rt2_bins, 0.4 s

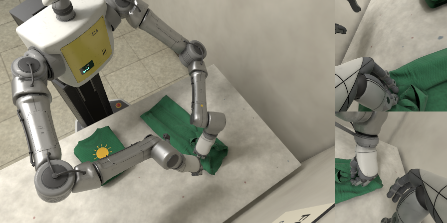R 687 -95 164, -7 -5 -100, 81 57 -8, 42, tips 14 22 134, 25 80 135, 7 80 135, -11 80 132. L 679 57 39, -5 25 -97, -20 94 26, 0, tips 18 -45 133, 26 -62 136, 6 -61 135, -12 -61 131. Base. Camera 748 -371 1165, -25 39 -89, 81 58 3

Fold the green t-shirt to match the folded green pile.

0 128 128 128 128 128 128 150 128 128 128 128 128 128 128 128 128 128 128 128 129 127 129 128 128 128 206 127 134 128 127 120 128 128 120 128 128 122 128 128 128 128
